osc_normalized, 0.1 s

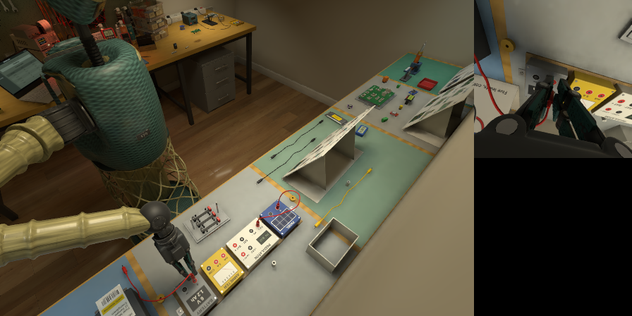R 692 -200 90, 42 -4 -91, 9 100 0, 11. Base. Camera 1012 -269 893, -49 48 -73, 73 68 -3

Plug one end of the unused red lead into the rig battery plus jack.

[0.000, 0.000, 0.000, 0.000, 0.000, 0.000, 0.99, 0.000, 0.000, 0.000]
